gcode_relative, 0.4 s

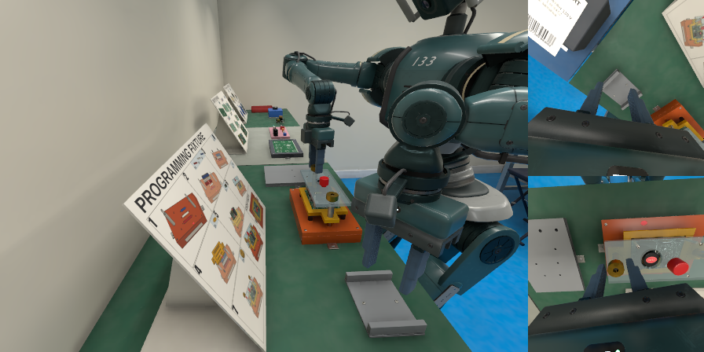R 312 -51 122, 0 1 -100, -18 98 1, 36. L 314 382 142, 0 0 -100, 51 -86 0, 45. Base. Camera 487 633 400, -3 -91 -41, -100 4 -2

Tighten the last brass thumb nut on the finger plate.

T1 G91 G1 X-0.1 Y-0.2 Z-0.3 A0.1 B-0.5 C47.1 S36.0
